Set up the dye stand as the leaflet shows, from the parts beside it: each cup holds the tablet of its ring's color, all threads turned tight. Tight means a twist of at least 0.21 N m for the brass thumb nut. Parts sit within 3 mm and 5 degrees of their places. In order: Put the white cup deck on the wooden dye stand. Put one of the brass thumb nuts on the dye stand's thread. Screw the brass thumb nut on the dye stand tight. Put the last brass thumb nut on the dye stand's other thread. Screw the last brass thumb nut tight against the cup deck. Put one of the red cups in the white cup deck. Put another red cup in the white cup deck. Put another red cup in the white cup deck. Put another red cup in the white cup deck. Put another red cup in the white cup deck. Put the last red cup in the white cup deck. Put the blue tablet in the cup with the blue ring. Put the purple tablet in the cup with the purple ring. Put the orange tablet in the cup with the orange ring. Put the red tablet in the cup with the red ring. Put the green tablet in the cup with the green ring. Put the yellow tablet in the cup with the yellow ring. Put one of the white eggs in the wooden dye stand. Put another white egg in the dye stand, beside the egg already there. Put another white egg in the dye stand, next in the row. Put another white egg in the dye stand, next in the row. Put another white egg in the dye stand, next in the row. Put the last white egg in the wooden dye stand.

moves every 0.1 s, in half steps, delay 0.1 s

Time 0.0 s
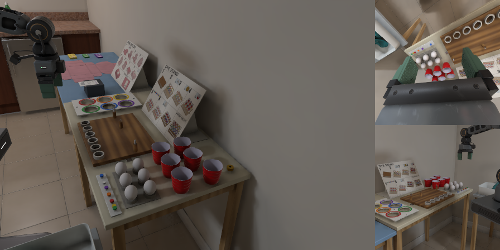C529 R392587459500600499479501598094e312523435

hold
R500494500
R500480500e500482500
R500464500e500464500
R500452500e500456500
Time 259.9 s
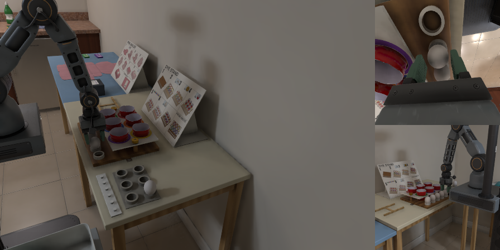C529 R411651489501600500413501451054e382522478

R541450463500500502500
R566466443500502502500
R580480432
R581488430
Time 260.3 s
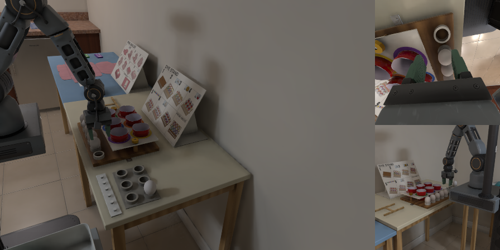C529 R423643477500600501413500451055e381520469

R581494428500502498500
R583500427
R583504427
R583506427498502500500
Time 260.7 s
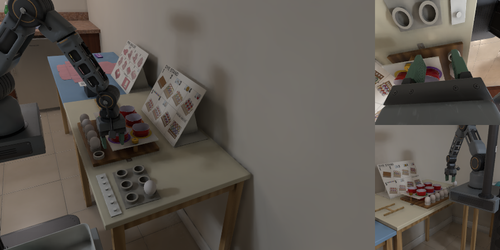C529 R441642461500600501412500452055e389525461

R583508427
R583510427
R581512430500502498500
R581516430
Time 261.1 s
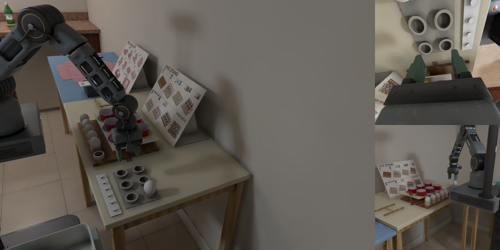C529 R458644445500600500411500454055e398535453

R581520430
R576522433498502500500
R559524449
R540524467
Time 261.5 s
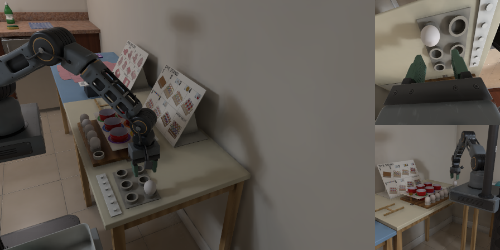C529 R475649430499600500411499455055e407549446

R521516483
R507506494500500498500
hold
hold
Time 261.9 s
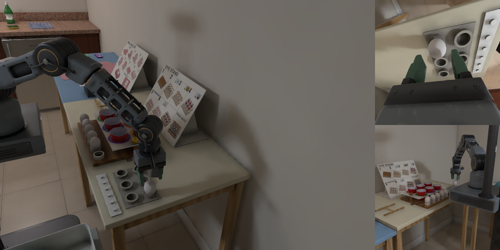C529 R476650429500600500411500455055e408552445

R500520502
R503538503
R502548502
R500548500
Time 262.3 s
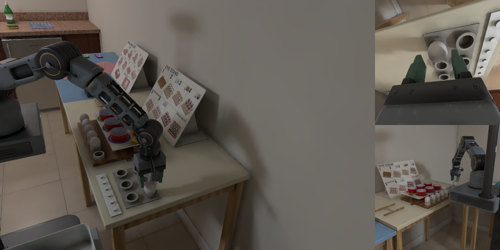C529 R477657429500600500411500455055e410557444

R498538500
R500526502
R500512502
R500504500
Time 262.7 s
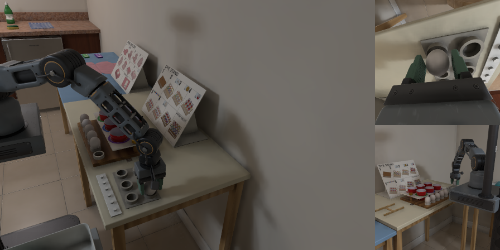C529 R477663429500600500411500455055e412561444

hold
R500500500500500500483
hold
hold
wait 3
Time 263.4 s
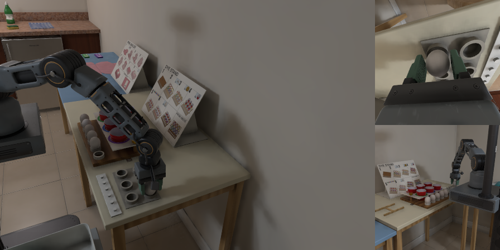C529 R477663429500600500411500455043e412561444

hold
hold
R500500500500500500493
R500500500500500500504
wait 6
R500484500
R497468503
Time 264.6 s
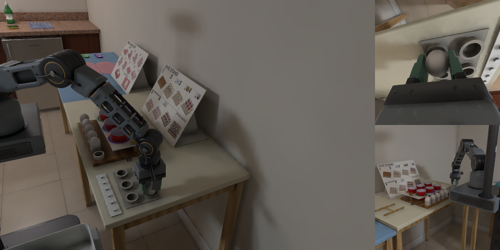C529 R477662429500600500411500455043e411560444

R481464514
R461470529
R444476545500498500500
R430480556
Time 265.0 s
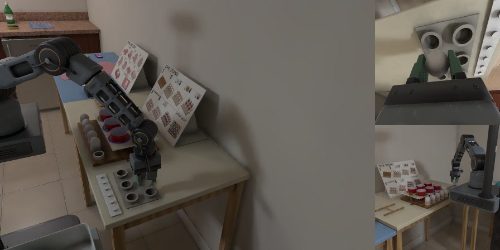C529 R469656435500600500411500454043e407549448

R423484559500498502500
R421486560
R421488562
R421490562500498500500
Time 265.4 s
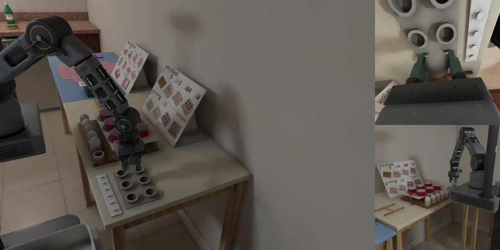C529 R452652449500600500412500453043e400536454

R421494562
R421496560502498502500
R421496560
R421498562500498500500
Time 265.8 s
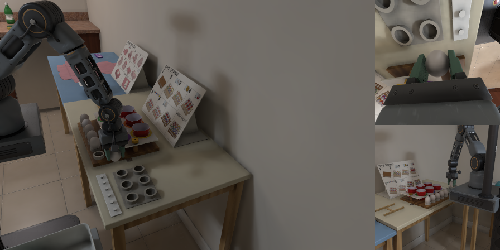C529 R435651462500600500412500452043e392528462

R423502561
R428506556500498502500
R444512543
R463514528
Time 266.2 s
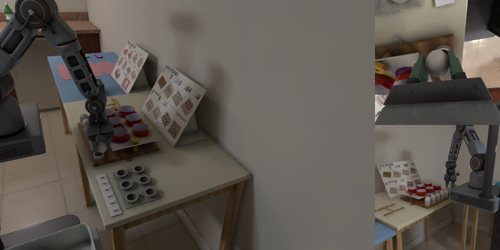C529 R420653475500600500413500451043e388525469

R483510514
hold
hold
hold
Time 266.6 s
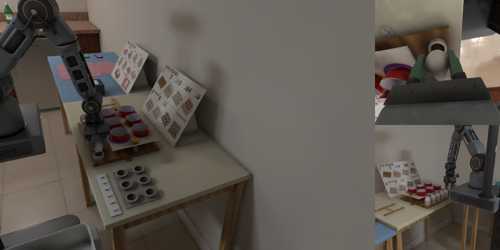C529 R418654476500600500413500451043e388525470

hold
R500516500
R498532500
R498530500
R500520500500498498510
